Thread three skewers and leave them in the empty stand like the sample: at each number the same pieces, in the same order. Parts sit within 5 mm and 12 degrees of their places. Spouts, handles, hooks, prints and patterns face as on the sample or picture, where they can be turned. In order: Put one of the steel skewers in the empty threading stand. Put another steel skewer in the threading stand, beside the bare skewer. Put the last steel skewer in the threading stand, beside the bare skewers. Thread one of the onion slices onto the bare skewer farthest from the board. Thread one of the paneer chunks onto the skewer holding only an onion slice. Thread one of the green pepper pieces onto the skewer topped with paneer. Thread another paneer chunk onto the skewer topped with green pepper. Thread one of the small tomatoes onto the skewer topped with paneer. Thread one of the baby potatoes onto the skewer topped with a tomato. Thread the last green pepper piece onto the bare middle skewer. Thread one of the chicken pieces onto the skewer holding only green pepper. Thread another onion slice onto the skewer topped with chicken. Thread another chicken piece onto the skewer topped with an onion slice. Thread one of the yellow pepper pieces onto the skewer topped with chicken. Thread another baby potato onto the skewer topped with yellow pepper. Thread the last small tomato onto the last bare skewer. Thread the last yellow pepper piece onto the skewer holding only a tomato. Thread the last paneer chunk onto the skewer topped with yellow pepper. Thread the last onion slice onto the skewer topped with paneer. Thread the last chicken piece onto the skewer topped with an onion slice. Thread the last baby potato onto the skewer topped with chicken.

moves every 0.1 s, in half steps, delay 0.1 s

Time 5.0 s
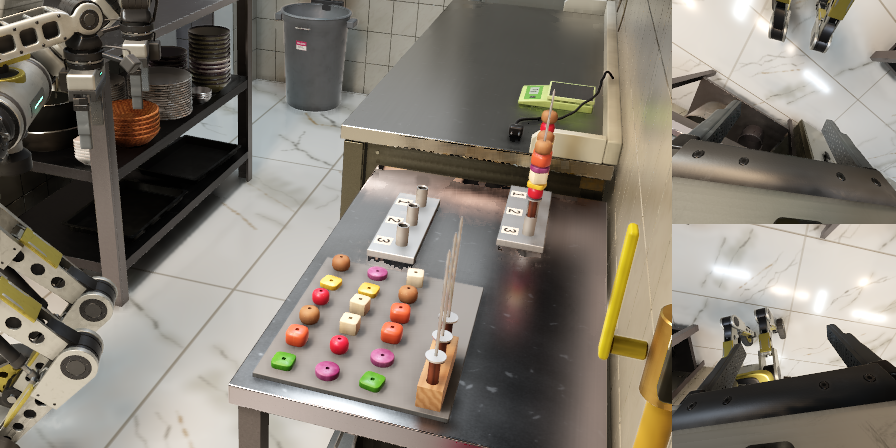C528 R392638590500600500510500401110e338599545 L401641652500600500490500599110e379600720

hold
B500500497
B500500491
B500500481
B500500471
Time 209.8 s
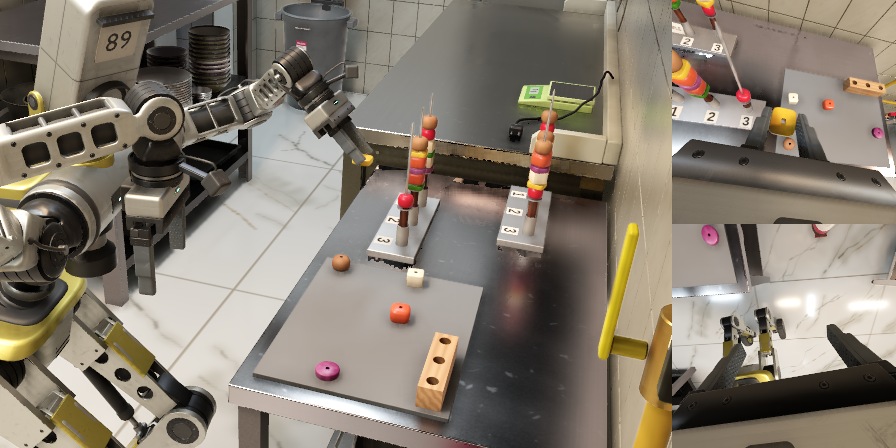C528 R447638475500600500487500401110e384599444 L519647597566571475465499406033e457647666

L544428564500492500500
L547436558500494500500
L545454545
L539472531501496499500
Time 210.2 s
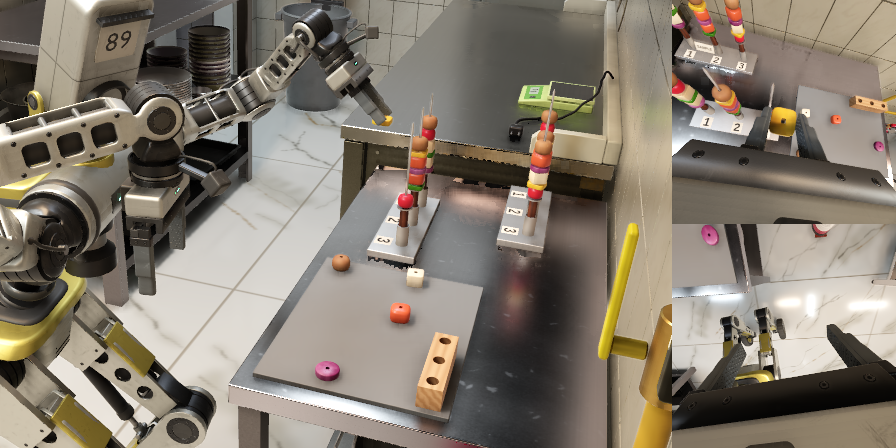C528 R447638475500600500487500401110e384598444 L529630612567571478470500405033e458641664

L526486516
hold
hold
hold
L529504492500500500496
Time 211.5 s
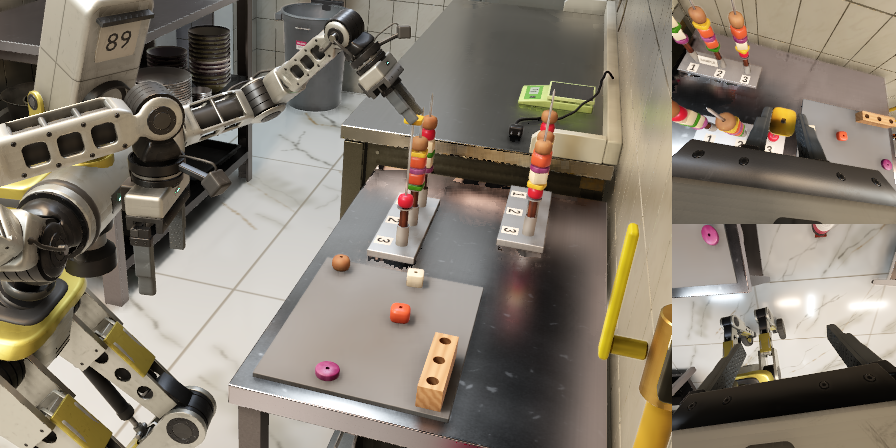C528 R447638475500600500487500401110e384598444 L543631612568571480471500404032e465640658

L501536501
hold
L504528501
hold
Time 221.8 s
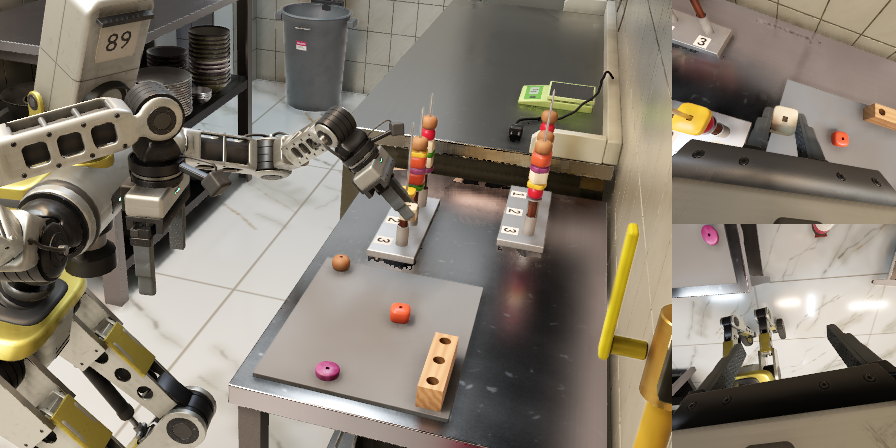C528 R447638475500600500487500401110e384599444 L541666586569571485479500402030e471667645

L466420559500506500500
L468420558500506500500
L469420559
L474420560501504501500
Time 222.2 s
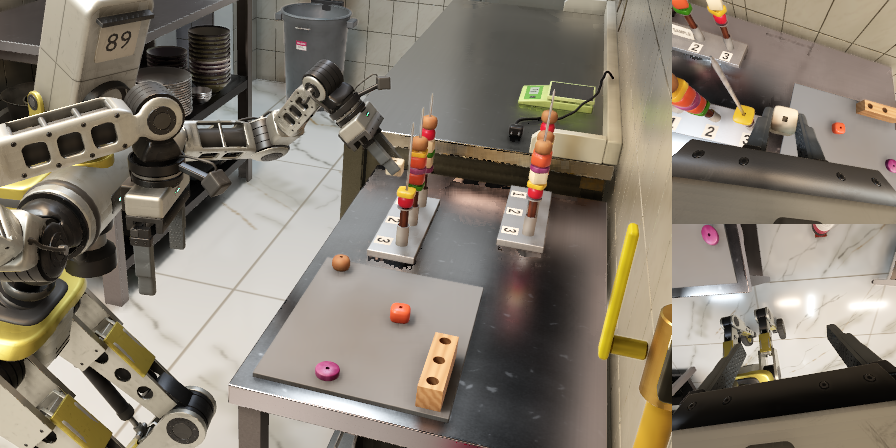C528 R447638475500600500487500401110e384599444 L534649598569570482475500403030e468659652

L483422559501506501500e488452522
L495426555e485444525
L510442545500502500500
L522462532
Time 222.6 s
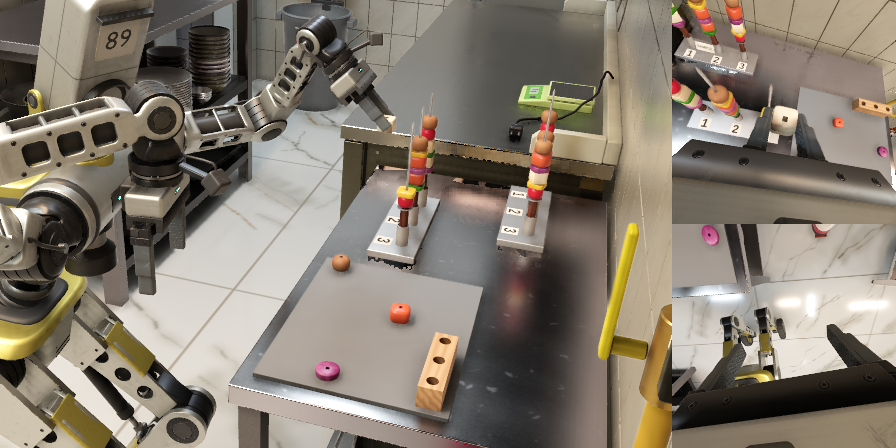C528 R447638475500600500486500401110e384598444 L530632611568571480472500404030e465649658

L520482514
hold
hold
hold
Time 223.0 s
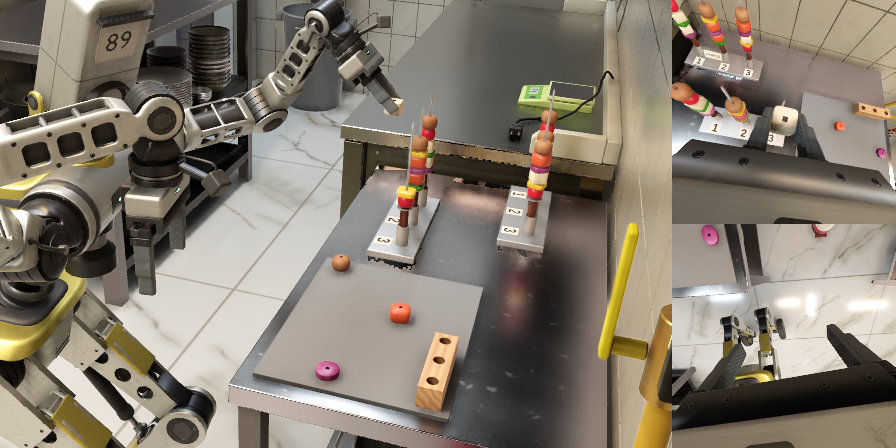C528 R447638475500600500487500401110e384599444 L534627615568571480471500404030e466645657

L529502492
L556504484
L553508484
L531508491
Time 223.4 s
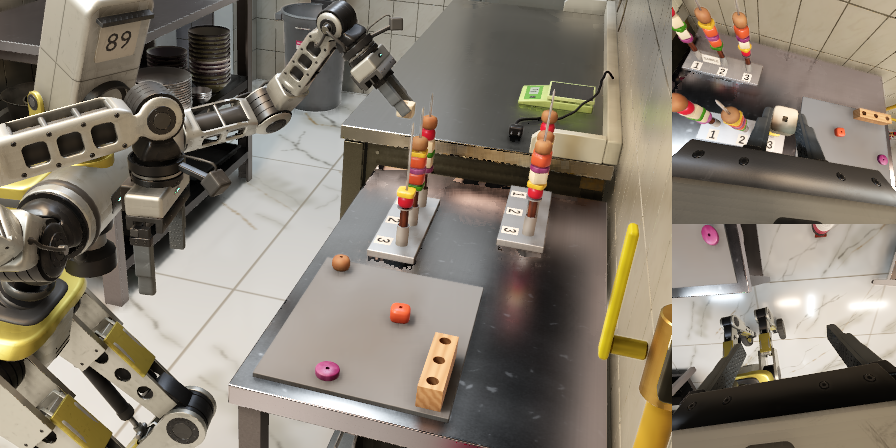C528 R447638474500600500487500401110e384599444 L541627613567571480471500404030e468644654

L514510497
L506514497
L500518500
L500524500
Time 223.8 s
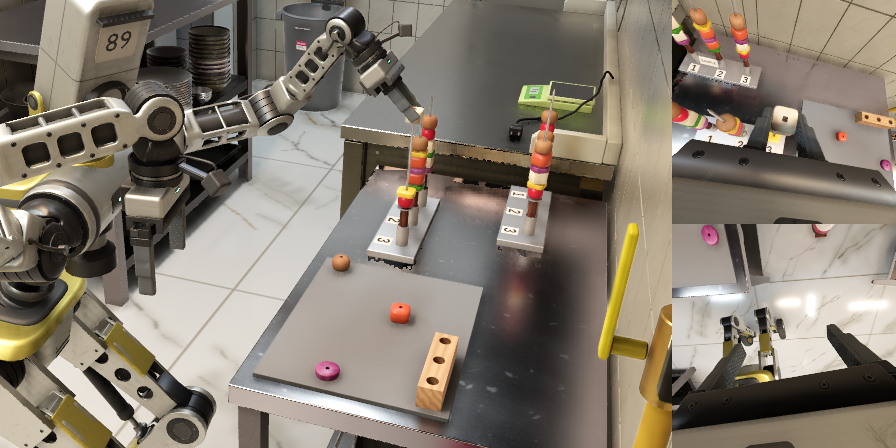C528 R447638475500600500487500401110e384599444 L544630612568571480471500404030e469645652

L500536500
L500552500
L501568501
L501580501
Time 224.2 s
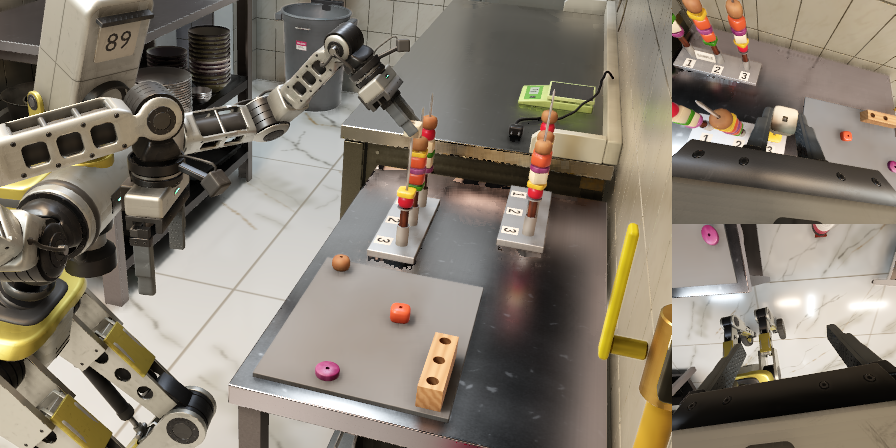C528 R447638475500600500487500401110e384599444 L544638612568570480471500404030e467650655

L500586500
L500588500
L500588500
L501584501
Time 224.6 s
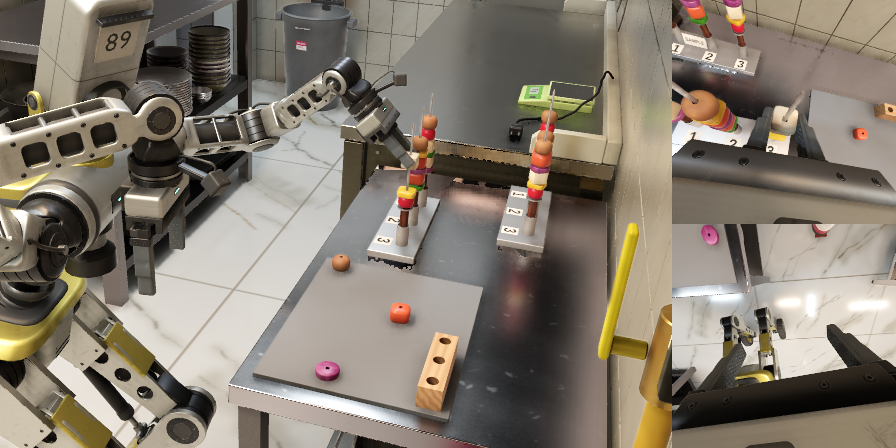C528 R447638475500600500487500401110e384599444 L544656612568570480471500404030e462658660

L500566500
L500542500
L500520500
hold
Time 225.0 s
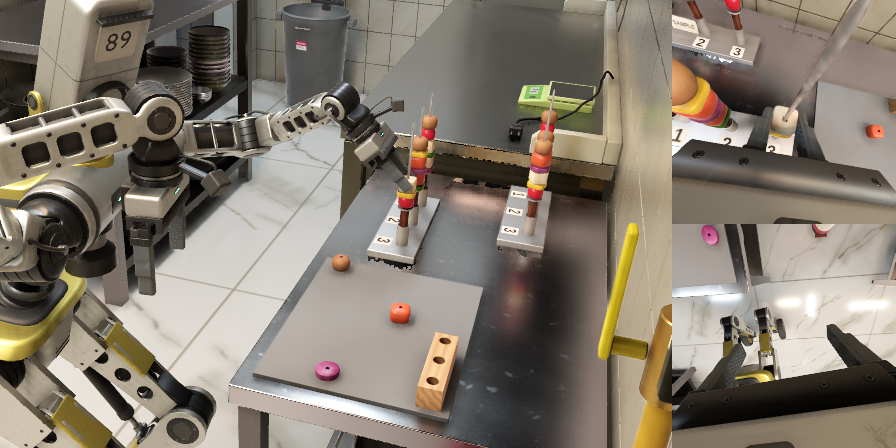C528 R447638475500600500487500401110e384599444 L544666612568570480471500404030e458664663

hold
L503506500
L501502501500500503514
hold
L500500500
